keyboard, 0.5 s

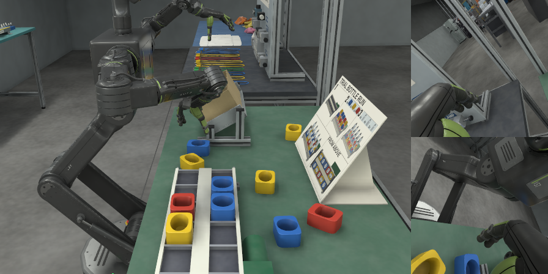R -48 501 1271, 12 96 26, -75 -8 65, 90, tips 15 -6 124, 24 99 126, 7 100 126, -10 40 66, -21 39 59. L 64 316 1943, 30 95 10, -90 31 -30, 96, tips 15 12 123, 21 -106 124, 4 -106 125, -13 -107 122, -28 -104 102. Base. Camera 654, -1 39 92, 100 2 0

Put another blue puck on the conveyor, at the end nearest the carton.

R> d5 f29 w78 k1 q20 l3
